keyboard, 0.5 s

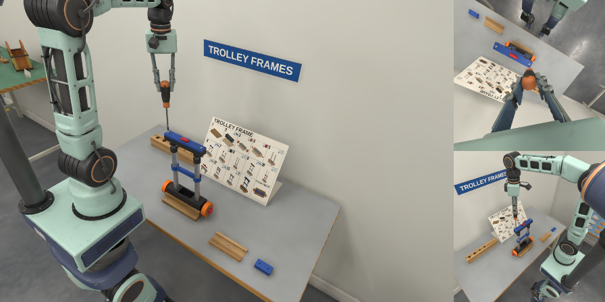R -196 415 937, 0 100 0, -99 0 -17, 31. Base. Camera 974, 3 60 80, 100 -6 0

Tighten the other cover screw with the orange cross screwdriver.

> a2 q59 x9
